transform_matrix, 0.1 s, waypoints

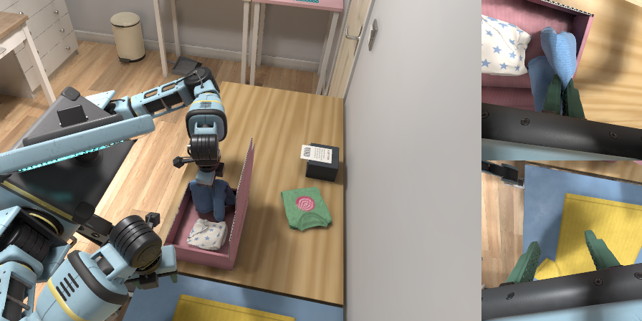R 447 -271 1031, 1 14 -99, 93 37 6, 66. L 471 118 933, 0 25 -97, 0 97 25, 5. Base. Camera 679 -619 1813, -11 69 -71, 98 20 4
right matrix: -0.374 0.927 0.007 0.447 0.918 0.370 0.141 -0.271 0.128 0.059 -0.990 1.031; gripper: 0.066
left matrix: -1.000 0.003 0.003 0.471 0.003 0.969 0.245 0.118 -0.002 0.245 -0.969 0.933; gripper: 0.005
base: 0.000 0.000 0.000

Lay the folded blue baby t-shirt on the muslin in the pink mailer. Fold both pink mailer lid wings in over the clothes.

right matrix: -0.380 0.925 0.007 0.447 0.916 0.375 0.140 -0.271 0.127 0.060 -0.990 1.031
left matrix: -1.000 0.001 0.005 0.470 0.002 0.971 0.239 0.118 -0.004 0.239 -0.971 0.934; gripper: 0.006
